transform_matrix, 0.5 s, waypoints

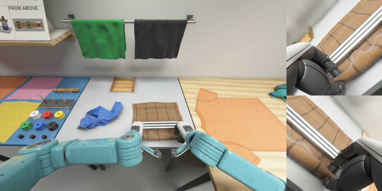R 415 -166 780, 8 0 -100, 100 -1 8, 11, tips 16 35 123, 21 60 125, 4 61 125. L 414 22 780, 8 0 -100, -100 1 -8, 10, tips 15 -36 123, 21 -61 125, 4 -62 124. Base. Head 0 45. Camera 180 0 1290, 71 0 -71, 0 -100 0
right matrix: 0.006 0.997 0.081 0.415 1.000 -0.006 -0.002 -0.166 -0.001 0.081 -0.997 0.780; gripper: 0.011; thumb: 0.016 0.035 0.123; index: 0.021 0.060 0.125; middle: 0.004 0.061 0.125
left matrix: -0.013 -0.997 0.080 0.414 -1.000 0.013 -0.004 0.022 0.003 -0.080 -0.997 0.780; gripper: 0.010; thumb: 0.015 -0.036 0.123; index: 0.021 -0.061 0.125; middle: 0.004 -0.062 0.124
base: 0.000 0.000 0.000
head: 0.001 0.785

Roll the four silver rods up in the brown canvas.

right matrix: 0.013 0.999 0.048 0.418 1.000 -0.012 -0.002 -0.166 -0.001 0.049 -0.999 0.793; gripper: 0.000; thumb: 0.016 0.044 0.121; index: 0.021 0.054 0.123; middle: 0.004 0.056 0.123
left matrix: -0.013 -0.999 0.045 0.417 -1.000 0.013 -0.003 0.022 0.002 -0.045 -0.999 0.792; gripper: 0.005; thumb: 0.016 -0.039 0.122; index: 0.021 -0.057 0.124
head: 0.003 0.784
